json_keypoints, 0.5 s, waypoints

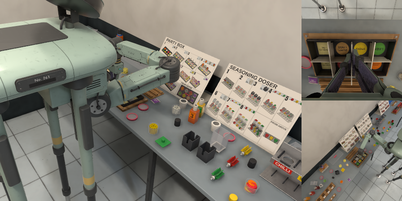R 530 297 73, 0 0 -100, 0 100 0, 2. Base. Camera -188 -750 819, 58 60 -55, 75 -66 7
{"arm": {"points": [530.3, 296.9, 193.1, 530.5, 286.3, 73.0, 530.4, 308.5, 73.1]}, "base": [0.0, 0.0, 0.000]}

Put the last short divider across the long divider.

{"arm": {"points": [530.0, 296.4, 179.5, 530.2, 286.9, 59.5, 530.1, 306.9, 59.6]}}
